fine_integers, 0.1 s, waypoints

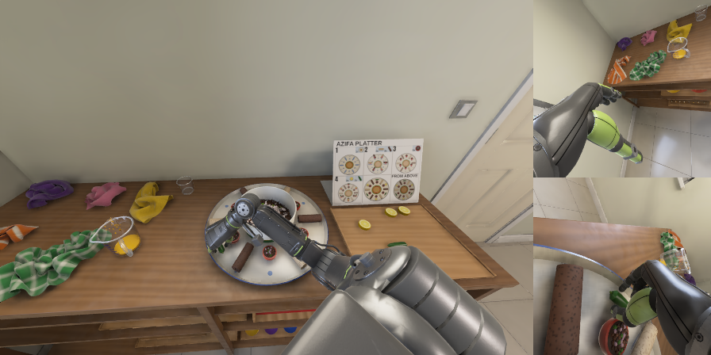R 468 -157 27, 28 -4 -96, 12 99 0, 16, tips 15 25 124, 15 68 125, 6 44 67, -10 42 60, -22 41 54. L 292 441 468, 0 0 -100, -100 0 0, 96, tips 15 12 123, 21 -106 124, 4 -106 125, -13 -107 122, -28 -104 102. Base. Head -40 37. Camera 88 -54 614, 61 -51 -60, -64 -77 0
46757,-15660,2651,1747,28539,-275,1609,1537,2509,12410,1490,6815,12535,616,4420,6730,-1021,4152,5974,-2173,4078,5433,29172,44066,46769,22200,-22199,16,9600,1503,1198,12309,2111,-10565,12424,397,-10619,12530,-1255,-10691,12154,-2814,-10436,10222,0,0,0,-6975,6489

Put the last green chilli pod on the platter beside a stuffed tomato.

46759,-15662,2649,1745,28543,-279,1505,1541,2539,12407,1529,6916,12504,616,4320,7130,-1029,4168,6079,-2149,4076,5579,29184,44060,46770,22210,-22209,10,9600,1501,1198,12309,2112,-10565,12424,397,-10619,12530,-1257,-10691,12154,-2815,-10436,10223,1,-39,2,-6875,6492
